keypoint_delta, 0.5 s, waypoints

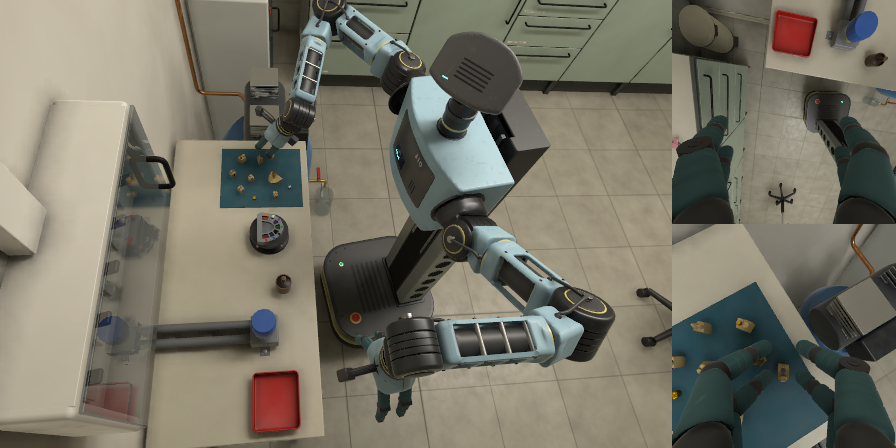R -84 1080 823, -41 89 19, 43 0 91, 24, tips 19 -20 131, 19 20 131, -19 20 131, -19 -20 131. L 170 794 125, 0 100 0, -24 0 97, 112, tips 19 66 131, 19 -66 131, -19 -66 131, -19 66 131. Base. Camera 1133, 10 88 46, 99 -12 0

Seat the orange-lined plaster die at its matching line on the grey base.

R499523500504499506498499493t500504500i500496500m500496500r500504500 L500500500500500500500500500 B500500500
